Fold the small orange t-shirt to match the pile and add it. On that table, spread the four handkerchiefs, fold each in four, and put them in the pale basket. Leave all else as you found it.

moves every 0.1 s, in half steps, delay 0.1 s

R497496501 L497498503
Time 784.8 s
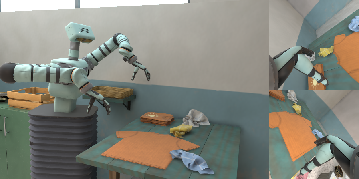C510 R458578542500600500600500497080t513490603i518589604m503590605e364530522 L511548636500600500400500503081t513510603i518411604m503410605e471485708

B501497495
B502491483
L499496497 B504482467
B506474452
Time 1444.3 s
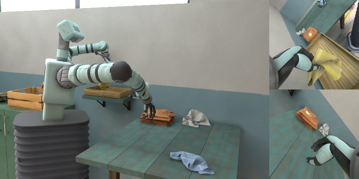C510 R524598598500600500559500581031t513518605i518561605m503561606e486525515 L445550747470594513414467539000t512471606i518459605m504459606e368513738

L498534499505500510500
L501530496505500508500
L507526494503500508500
L512522492503500508500
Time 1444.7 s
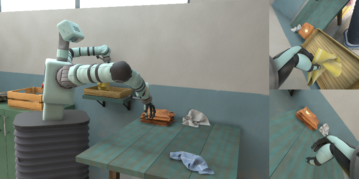C510 R523598598500600500559500580031t513518605i518561605m503561606e486525515 L445558747463592516417460538000t512471606i518459605m504459606e371514739

L515520489504500506500
L520520488504500506500
L522520487502500505500
L520514488503500503500e529502503
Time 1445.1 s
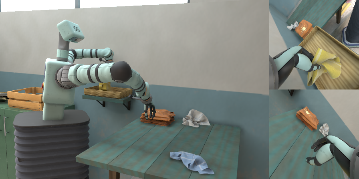C510 R524598598500600500559500580031t513518605i518561605m503561606e486525515 L450563744459589518419455537000t512471606i518459605m504459606e377516740

L514508492503500503500
L507500494
hold
hold
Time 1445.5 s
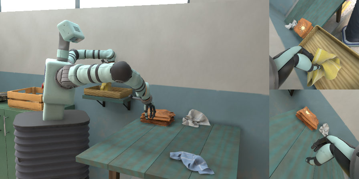C510 R524598598500600500559500580031t513518605i518561605m503561606e486525515 L452565744457588520420453536000t512471606i518459605m504459606e380516740

L496498499
hold
hold
hold
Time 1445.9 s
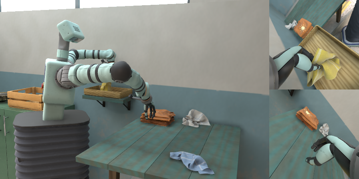C510 R524598598500600500559500580031t513518605i518561605m503561606e486525515 L452565744457588520419453536000t512471606i518459605m504459606e380516740

hold
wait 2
L499496497
L506498496
L511502494499500502500
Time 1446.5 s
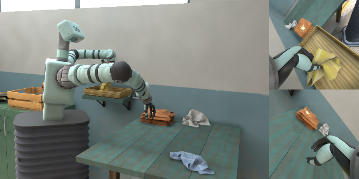C510 R523598598500600500559500580031t513518605i518561605m503561606e486525515 L452565743457588519419453536000t512471606i518459605m504459606e381516740

L519506490501500503500
L525508486503500503500
L525510484503500503500
L525510486503500503500
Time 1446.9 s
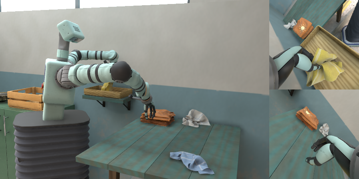C510 R524598598500600500559500580031t513518605i518561605m503561606e486525515 L457567741455587520421450535000t512471606i518459605m504459606e387517741

L524510488502500505500
L522512487
L522512487502500501500
L520512488502500501500
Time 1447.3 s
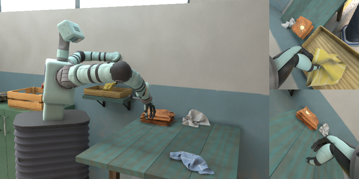C510 R524598598500600500559500580031t513518605i518561605m503561606e486525515 L463570738452585522422448535000t512471606i518459605m504459606e394519740

L517512489
L517514489
L519516490
L517516489
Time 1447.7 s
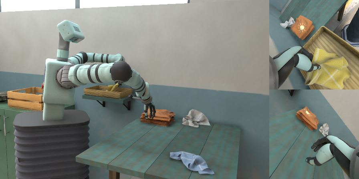C510 R524598598500600500559500580031t513518605i518561605m503561606e485525515 L468574736452585522422447535000t512471606i518459605m504459606e399521740

L517516489
L514514492
L509512493
L507508494
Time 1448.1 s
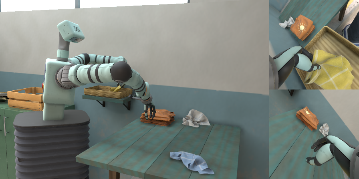C510 R524598598500600500559500580031t513518605i518561605m503561606e485525515 L471578735452585522422447535000t512471606i518459605m504459606e402523740

hold
hold
L498498499
hold
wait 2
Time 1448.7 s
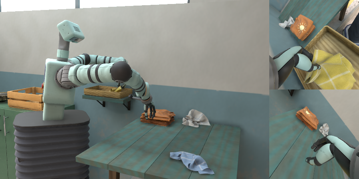C510 R524598598500600500559500581031t513518605i518561605m503561606e485525515 L472579734452585522422447535000t512471606i518459605m504459606e403524739

L499496497
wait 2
L501502496498500499500
L504506495499500497500
L506510496498500495500
L507514494497500492500
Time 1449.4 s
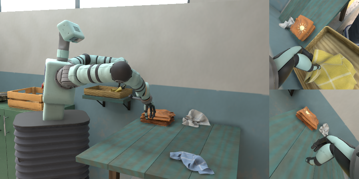C510 R524598598500600500559500581031t513518605i518561605m503561606e485525515 L473580734453586521422449535000t512471606i518459605m504459606e403525739

L506514496497500492500
L503514497497500492500
L501516496495500490500
L499514497495500485500
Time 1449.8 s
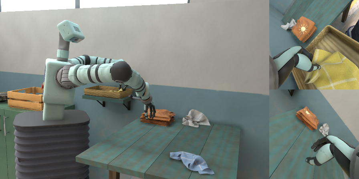C510 R524598598500600500559500581031t513518605i518561605m503561606e485525515 L475584733458589519419454536000t512471606i518459605m504459606e402527740

L496510499494500487500
L497506501495500492500
L498500499498500495500
L499498497
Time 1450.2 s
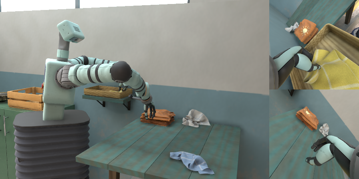C510 R523598598500600500559500580031t513518605i518561605m503561606e485525515 L475587733466593515415463538000t512471606i518459605m504459606e399528741

hold
hold
L496496500
Lt501492497i499501499m499499498
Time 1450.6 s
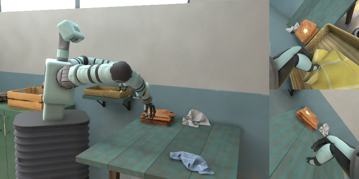C510 R524598598500600500559500581031t513518605i518561605m503561606e486525515 L475587733466593515415463538000t512471606i518459605m504459606e398528741

L496496500t501502499i500490501m499489500
L496496500t501509499i500484501m500486500
L496494500t500511500i500484500m500486500
Lt500508500m500491499
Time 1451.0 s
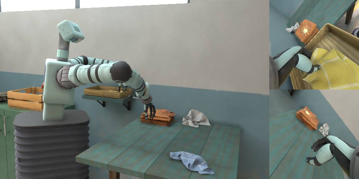C510 R524598598500600500559500581031t513518605i518561605m503561606e486525515 L474587733466593515415463538019t513477605i518445606m503446606e398528741

L496494499i500496499
L494496500t500501500
L496496500
L496496500
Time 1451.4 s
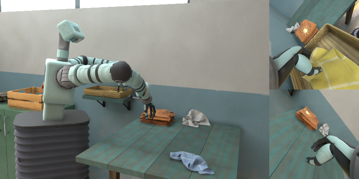C510 R524598598500600500559500581031t513518605i518561605m503561606e486525515 L474586733466593515415463538027t513480605i518441605m503441605e397528741

hold
hold
L499496497
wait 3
L499492497
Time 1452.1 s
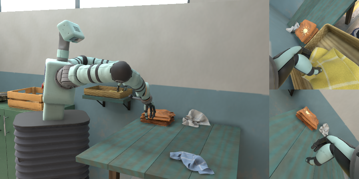C510 R524598598500600500559500581031t513518605i518561605m503561606e486525515 L474586733466593515415463538027t513480605i518441605m503441605e397527741

L501484498499500497500
L503476497498500495500
L503472497497500492500
L501468498497500492500
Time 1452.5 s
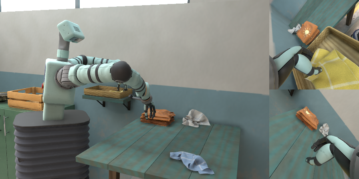C510 R524598598500600500559500581031t513518605i518561605m503561606e486525515 L475582733469594514414466539027t513480605i518441605m503441605e396526741

L499464497497500492500
L496462499497500492500
L496462500497500492500
L493460502495500490500
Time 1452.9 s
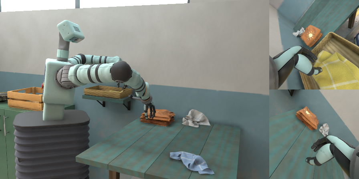C510 R524598598500600500559500581031t513518605i518561605m503561606e485525515 L475574733475596511412473539027t513480605i518441605m503441605e393524741

L490458503495500490500
L490464503497500492500
L491474501
L494486500498500499500
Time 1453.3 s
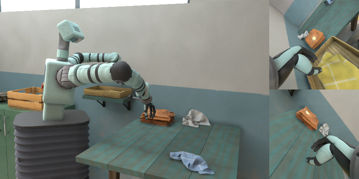C510 R523598598500600500559500581031t513518605i518561605m503561606e486525515 L473567734481598509411479540027t513480605i518441605m503441605e389522741

L498494499
hold
hold
L487506501499502497500t500502500i500497500m500497500
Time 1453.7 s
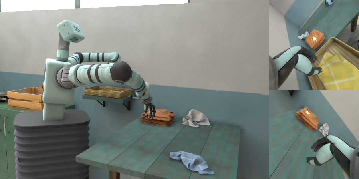C510 R524598598500600500559500581031t513518605i518561605m503561606e486525515 L473567734481598508411479540027t513480605i518441605m503441605e389521741

L475514503498506495500t500506500i500494500m500493500
L463520507497512492500t500506500
L456528509495516492500
L456530509494516489500
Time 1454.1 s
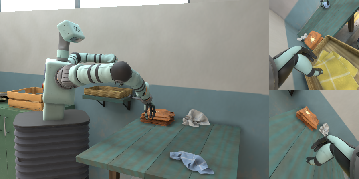C510 R523598598500600500559500581031t513518605i518561605m503561606e485525515 L466572735487599507414485548038t512486605i518435605m503435605e380522742

L462528509494516489500
L467526507495516492500
L473526504495514492500
L480524503495512492500
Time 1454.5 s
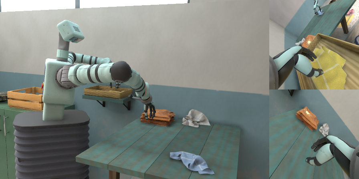C510 R523598598500600500559500581031t513518605i518561605m503561606e486525515 L459579737495600504419494558039t512486605i518435605m503434605e373521741

L487522501496510494500
L489520502497506497500
L489518500499504497500
L492518499498504499500
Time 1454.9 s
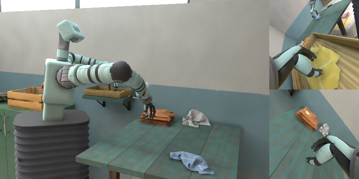C510 R524598598500600500559500581031t513518605i518561605m503561606e486525515 L457584737499600501422498563039t512486605i518435605m503434605e372522741

L494516498498502499500
L496510499499502497500
L496506499
hold
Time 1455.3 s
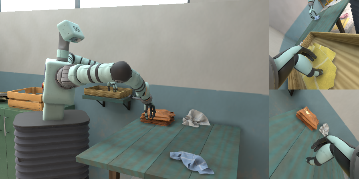C510 R524598598500600500559500581031t513518605i518561605m503561606e486525515 L456588737500600500423500564039t512486605i518435605m503434605e372523741

L499498497
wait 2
L498500499
L498504499
hold
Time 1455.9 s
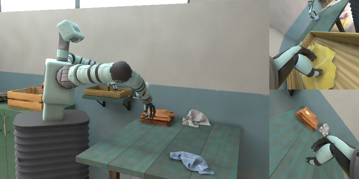C510 R524598598500600500559500580031t513518605i518561605m503561606e486525515 L456588737500600500423500564039t512486605i518435605m503434605e372523741

hold
hold
L499500497
L499502497
hold
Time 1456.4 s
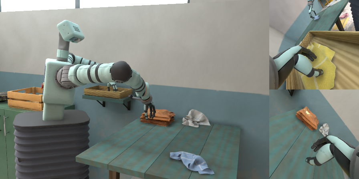C510 R523598598500600500559500581031t513518605i518561605m503561606e486525515 L456589737500600500423500564039t512486605i518435605m503434605e372524741

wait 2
L498500499i499499500
L498502499
hold
L498502499
Lt501501500i500499501
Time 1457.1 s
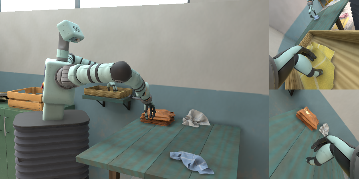C510 R523598598500600500559500581031t513518605i518561605m503561606e486525515 L456589737500600500423500564040t512487605i517435606m504434605e372524741

Lm501500501
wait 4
L498500499
L499498497i501498500
L500498494500496500500t501500500m499500500
L500498489500490500500m499500499
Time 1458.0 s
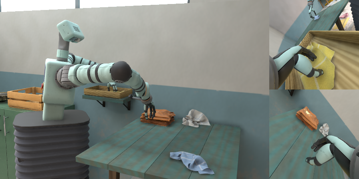C510 R524598598500600500559500581031t513518605i518561605m503561606e486525515 L457589737500600500423500563040t513487605i518435606m504435606e372524741

L501498487500488500500i500499499
L501496487500490500500
L502496488500490500500
L502498488500488500500t500499500
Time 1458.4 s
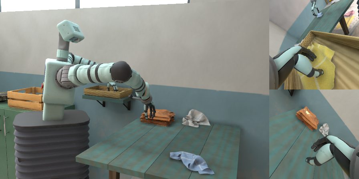C510 R523598598500600500559500580031t513518605i518561605m503561606e486525515 L457589734500600500417500556041t513487605i518434605m503435605e371523741

L502498488500488500500i500501501
L502496488500490500500
L502496488500490500500t499500500
L504498489500488500500
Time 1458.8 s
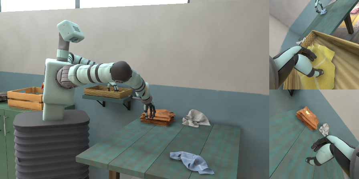C510 R523598598500600500559500581031t513518605i518561605m503561606e486525515 L458589732500600500413500549040t513487605i518435606m503435605e370522741

L504498489500488500500m501500501
L504498489500490500500
Li499499499
L499496497501498498500
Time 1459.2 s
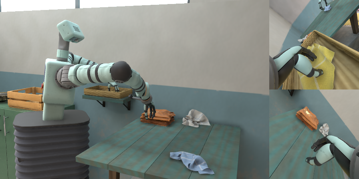C510 R523598598500600500559500581031t513518605i518561605m503561606e486525515 L459589730500600500410500543040t512487605i518435605m504435605e371522741

hold
hold
hold
L498494499t500503500i501497501m500496500
L498490499t500509500i501491501m500491500
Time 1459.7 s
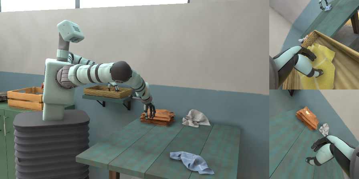C510 R523598598500600500559500581031t513518605i518561605m503561606e486525515 L459589731501600500409500542041t512487605i517434605m504434606e370521741

L498482499500498500500
L500476500
L502474501500496500500
L502472501500494500500
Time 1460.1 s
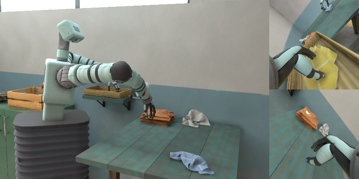C510 R523598598500600500559500580031t513518605i518561605m503561606e486525515 L460585731500600500409500540057t512495605i518426606m504426606e369520740

L506468502500494500500
L509466505500492500500
L510466506500490500500
L512464507500492500500
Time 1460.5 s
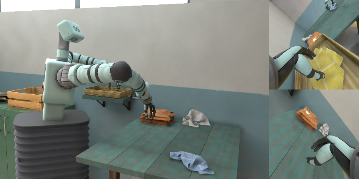C510 R524598598500600500559500580031t513518605i518561605m503561606e486525515 L462578732500600500406500535058t512496605i518426606m504426606e369519740

L510468506500494500500
L509476505500494500500
L504486501
hold
